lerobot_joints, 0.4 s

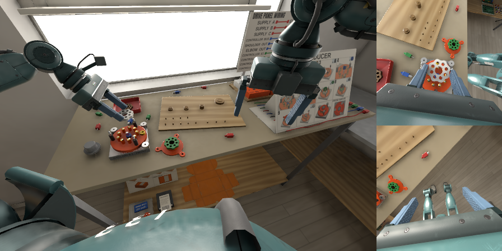R joints 115 30 -92 101 -66 96 -107, 407 -86 219, 0 0 -100, 0 -100 0, 110. L joints 129 89 -120 112 117 -73 137, 404 334 148, 23 -51 -83, -90 -43 1, 54. Torso joints 392. Base. Camera 109 22 425, 71 19 -68, 26 -97 0
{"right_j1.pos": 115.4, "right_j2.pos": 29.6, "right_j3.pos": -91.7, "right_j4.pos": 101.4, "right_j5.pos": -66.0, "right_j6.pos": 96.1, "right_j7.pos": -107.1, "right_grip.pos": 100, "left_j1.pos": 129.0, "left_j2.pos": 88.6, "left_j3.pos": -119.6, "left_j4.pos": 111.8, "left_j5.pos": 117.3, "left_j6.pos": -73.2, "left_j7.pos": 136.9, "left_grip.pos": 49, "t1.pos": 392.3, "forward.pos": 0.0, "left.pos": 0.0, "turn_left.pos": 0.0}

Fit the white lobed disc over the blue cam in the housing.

{"right_j1.pos": 115.4, "right_j2.pos": 29.6, "right_j3.pos": -91.7, "right_j4.pos": 101.5, "right_j5.pos": -66.1, "right_j6.pos": 96.1, "right_j7.pos": -107.1, "right_grip.pos": 100, "left_j1.pos": 125.9, "left_j2.pos": 94.5, "left_j3.pos": -120.5, "left_j4.pos": 117.1, "left_j5.pos": 110.5, "left_j6.pos": -68.6, "left_j7.pos": 142.4, "left_grip.pos": 40, "t1.pos": 392.3, "forward.pos": 0.0, "left.pos": -0.1, "turn_left.pos": 0.0}
